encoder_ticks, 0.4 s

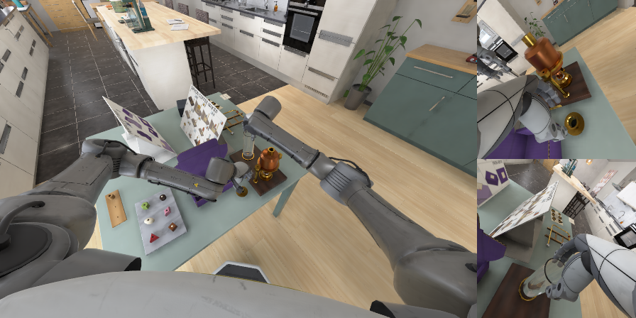R joints 54 15 -49 82 31 -71 34, 732 44 197, 0 0 -100, 88 48 0, 50, tips 13 16 134, 26 83 135, 7 82 135, -11 46 60. L joints 51 45 -90 122 13 -62 76, 509 50 100, 0 1 -100, -85 52 0, 51, tips 13 -17 134, 25 -84 135, 7 -84 135, -11 -44 71. Torso joints 823. Base. Camera 133 12 736, 62 9 -78, 14 -99 0
2662,2221,1488,2982,2401,1240,2432,50,13,16,134,26,83,135,7,82,135,-11,46,60,2633,2560,1018,3434,2193,1346,2915,51,13,-17,134,25,-84,135,7,-84,135,-11,-44,71,823,0,0,2048

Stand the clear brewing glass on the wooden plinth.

2661,2221,1489,2983,2401,1239,2432,35,17,44,128,25,68,133,7,69,131,-11,46,60,2617,2552,1017,3411,2178,1361,2912,51,13,-17,134,25,-84,135,7,-85,135,-11,-43,71,823,0,0,2048
